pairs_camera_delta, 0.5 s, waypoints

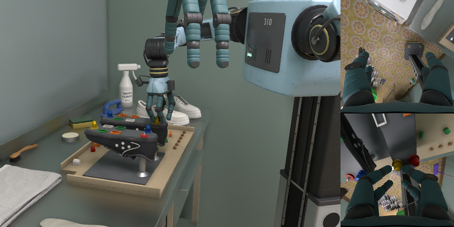R -30 11 1134, 4 97 24, 49 -23 84, 20, tips 19 -18 131, 19 18 131, -19 17 131, -19 -18 131. L 31 -87 480, -3 96 28, -23 -28 93, 112, tips 19 66 131, 19 -66 131, -19 -66 131, -19 66 131. Base. Camera 1413, 3 -96 -28

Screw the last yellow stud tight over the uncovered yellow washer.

R: position x=+0 y=+0 z=+0 rotation rx=+0.0 ry=+0.1 rz=+0.1 grip=-11 thumb thumb_x=+0 thumb_y=+7 thumb_z=-1 index index_x=+0 index_y=-7 index_z=-1 middle middle_x=+0 middle_y=-6 middle_z=+0 ring ring_x=+0 ring_y=+8 ring_z=-1 | L: position x=+1 y=+0 z=+0 rotation rx=+0.0 ry=+0.0 rz=+0.1 | base forward=+0 left=+0 turn_left=+0.0
